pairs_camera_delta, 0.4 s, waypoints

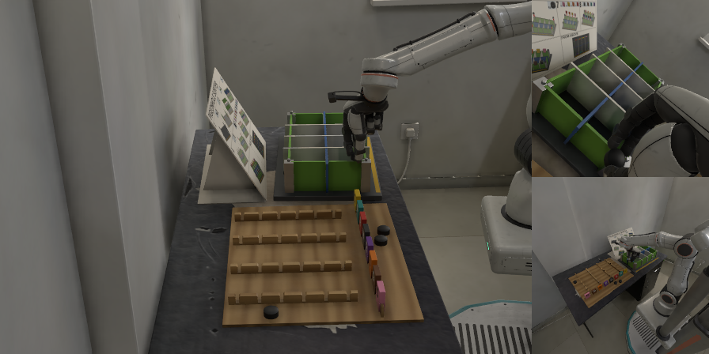R 243 -67 1954, 4 90 43, -12 -42 90, 23, tips 21 44 176, 34 87 178, 8 89 177, -14 60 80, -31 59 72. Base. Camera 941, -3 -90 -43

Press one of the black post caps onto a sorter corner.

position x=-70 y=-62 z=+118 rotation rx=+0.2 ry=-9.3 rz=-4.2 grip=-15 thumb thumb_x=+1 thumb_y=+14 thumb_z=-3 index index_x=-1 index_y=-7 index_z=-2 middle middle_x=+1 middle_y=-7 middle_z=-2 ring ring_x=+0 ring_y=+0 ring_z=+0 little little_x=+1 little_y=+0 little_z=+0 | base forward=+0 left=+0 turn_left=+0.0
